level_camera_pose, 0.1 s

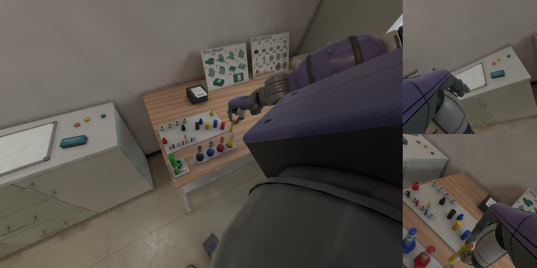R 137 402 413, -2 100 2, -61 -2 79, 2, tips 15 34 124, 16 58 126, 6 45 63, -10 43 56. L -468 132 17, 0 100 0, 71 0 -71, 96, tips 15 12 123, 21 -106 124, 4 -106 125, -13 -107 122. Base. Head -45 50. Camera 578, 0 77 64, 100 0 0
R534600353498600502439498579002t500500500i500500500m500500500r500500500 L383533254500600500571500429096t500500500i500500500m500500500r500500500 B500500500 E500500

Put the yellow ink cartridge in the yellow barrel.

R537601352499600502440498580000t501511497i502490497
